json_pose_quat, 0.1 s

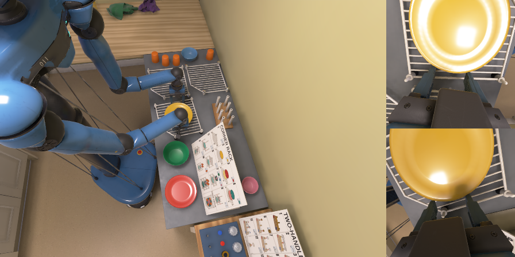R 429 124 873, -3 15 -99, 99 17 0, 64. L 396 317 875, 3 -16 -99, -98 -19 0, 64. Base. Camera 467 -425 1997, 4 44 -90, 100 6 7
{"right": {"position": [0.429, 0.124, 0.873], "rotation": [0.061, -0.644, -0.761, -0.049], "gripper": 0.064}, "left": {"position": [0.396, 0.317, 0.875], "rotation": [0.053, 0.767, -0.636, 0.063], "gripper": 0.064}, "base": [0.000, 0.000, 0.000]}

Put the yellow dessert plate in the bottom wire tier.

{"right": {"position": [0.430, 0.130, 0.869], "rotation": [0.066, -0.639, -0.764, -0.055]}, "left": {"position": [0.396, 0.314, 0.869], "rotation": [0.057, 0.764, -0.639, 0.067]}}
